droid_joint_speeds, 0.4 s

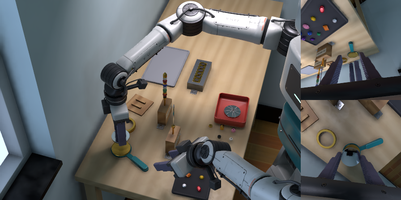R joints 94 37 -106 65 -81 79 -151, 579 -298 77, -1 0 -100, 5 100 0, 58. L joints 104 15 -117 103 -109 27 -140, 484 -114 130, 31 -60 -74, 89 46 0, 52. Torso joints 377. Base. Camera 763 709 1279, -19 -67 -72, -96 29 -2

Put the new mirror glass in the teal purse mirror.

[-0.07, -0.10, -0.11, -0.11, 0.05, -0.13, -0.09, 0.63, 0.00, 0.00, 0.00, 0.00, 0.01, 0.00, 0.00, 0.60, -0.001, 0.000, 0.000, 0.000]
